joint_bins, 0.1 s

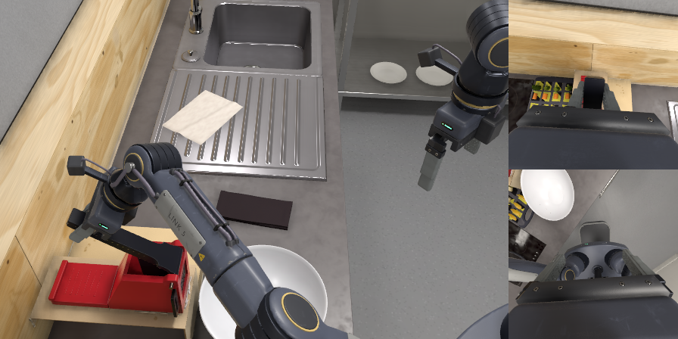R joints -69 22 -23 59 -6 115 45, 309 6 1389, 0 0 -100, 0 -100 0, 110. L joints 22 49 48 40 -86 74 49, 709 457 1218, 47 47 -75, 71 -71 0, 32. Torso joints 594. Camera 74 616 1970, 52 -46 -72, -66 -75 1

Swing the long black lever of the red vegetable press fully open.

128 128 128 128 128 128 128 255 128 126 128 129 129 129 128 58 128
